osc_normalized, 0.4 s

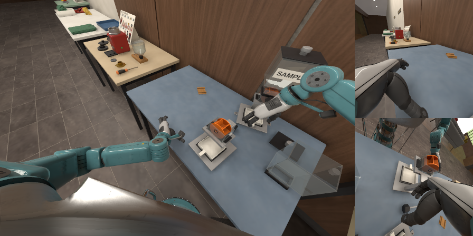R 519 -229 187, 25 -24 -94, -28 91 -30, 58, tips 15 10 125, 21 83 126, 4 84 125. L 468 127 59, 54 -39 -75, -64 -77 -5, 96, tips 15 36 106, 21 -130 107, 4 -130 108. Base. Camera 137 21 587, 60 17 -78, 28 -96 0

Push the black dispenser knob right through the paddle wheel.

[0.110, 0.011, -0.292, -0.070, -0.114, 0.690, -0.22, 0.000, 0.000, 0.000, 0.000, 0.000, 0.000, 0.000, 0.000, 0.000, 0.000, 0.000, 0.000, 0.000, 0.000, 0.000, -1.00, 0.000, 0.000, 0.000, 0.000, 0.000, 0.000, 0.000, 0.000, 0.000, 0.000, 0.000, 0.000]
